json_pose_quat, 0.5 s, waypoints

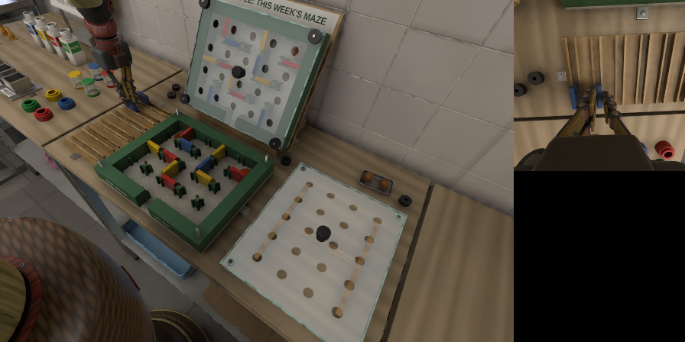R 513 523 918, -1 -1 -100, -99 -13 1, 12. Base. Camera 220 -294 1453, 51 41 -76, 67 -74 5
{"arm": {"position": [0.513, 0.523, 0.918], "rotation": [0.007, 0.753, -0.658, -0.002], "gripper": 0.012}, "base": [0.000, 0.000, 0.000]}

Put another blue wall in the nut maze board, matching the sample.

{"arm": {"position": [0.510, 0.516, 0.963], "rotation": [0.004, 0.753, -0.658, 0.000], "gripper": 0.008}}
